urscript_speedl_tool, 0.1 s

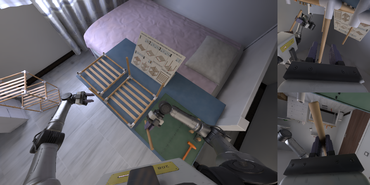R 57 638 4, -59 43 -68, 80 38 -46, 14. L -360 675 220, 100 0 6, -6 0 100, 36. Base. Camera 785, 0 93 36, 100 0 0

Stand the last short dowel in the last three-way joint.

speedl(in_tool([-0.050, -0.088, 0.036, 0.28, -1.01, 1.07]), a=5) # right
rq_move(254) # right
speedl(in_tool([0.000, 0.000, 0.000, 0.00, 0.00, 0.00]), a=5) # left
rq_move(156) # left
set_base([0.000, 0.000, 0.00])
